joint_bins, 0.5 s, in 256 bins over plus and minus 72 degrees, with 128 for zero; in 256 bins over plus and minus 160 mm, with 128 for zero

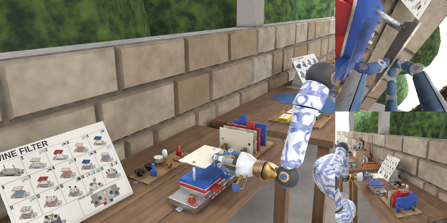R joints -65 49 5 110 68 -85 -21, 466 400 144, 100 1 0, 0 0 100, 0, tips 0 -10 146, 6 4 146, -5 4 146. Torso joints 482. Base. Camera -88 1308 630, 62 -73 -28, -77 -64 -5

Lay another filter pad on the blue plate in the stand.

133 129 132 128 130 141 126 13 128 128 128 128 128 128 128 128 128 128 128 128 128
